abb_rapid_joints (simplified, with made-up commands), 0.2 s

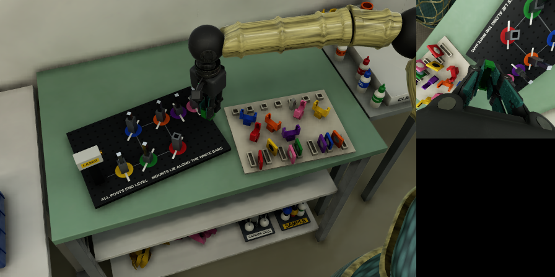R joints 115 27 76 96 112 87 -45, 735 -2 957, 0 -2 -100, 93 36 -1, 17. Torso joints 460. Camera 82 354 1849, 51 -27 -81, -49 -87 -1
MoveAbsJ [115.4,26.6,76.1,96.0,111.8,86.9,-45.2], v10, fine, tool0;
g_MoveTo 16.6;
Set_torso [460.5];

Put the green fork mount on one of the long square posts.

MoveAbsJ [114.3,21.3,77.3,92.4,111.9,86.3,-49.2], v300, fine, tool0;
g_MoveTo 12.3;
